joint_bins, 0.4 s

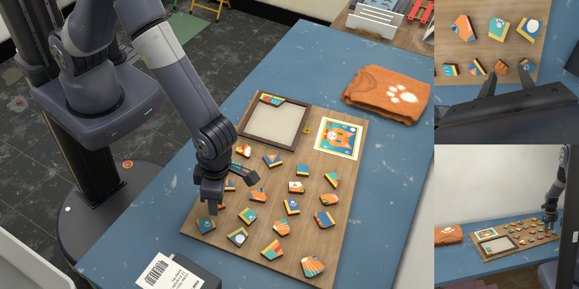R joints 1 47 88 0 44 -35, 525 -7 58, 1 0 -100, 55 -83 0, 47. Torso joints 536. Base. Camera 844 -360 798, -44 49 -75, 75 67 0

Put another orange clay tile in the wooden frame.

148 139 114 127 131 103 110 128 128 128 128
